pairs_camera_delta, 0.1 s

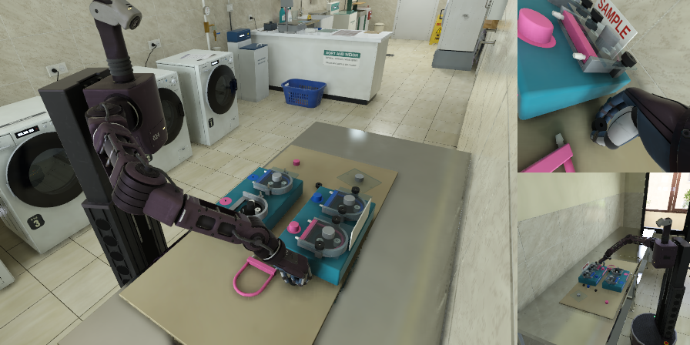R 93 277 790, 5 84 55, 100 -1 -7, 18, tips 13 21 104, 20 52 105, 5 52 106, -8 34 55, -18 33 49. Base. Camera 691, -5 -84 -55

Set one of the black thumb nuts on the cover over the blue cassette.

position x=+0 y=+0 z=+0 grip=-15 thumb thumb_x=+1 thumb_y=+11 thumb_z=-2 index index_x=-1 index_y=-4 index_z=-2 middle middle_x=+0 middle_y=-6 middle_z=-2 ring ring_x=+0 ring_y=+0 ring_z=-2 little little_x=+0 little_y=+0 little_z=-2 | base forward=+0 left=+0 turn_left=+0.0
